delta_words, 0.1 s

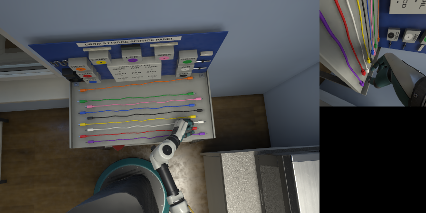R 151 1228 115, 78 62 5, -7 0 100, 10, tips 15 29 125, 15 64 125, 6 44 75, -10 40 66, -21 39 59. Base. Camera 1270, 0 98 18, 100 0 0

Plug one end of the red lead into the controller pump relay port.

R right 1 down 2 tipaway 0 close 1t500500500i500500499m500500500r500500500l501500499 B500500500
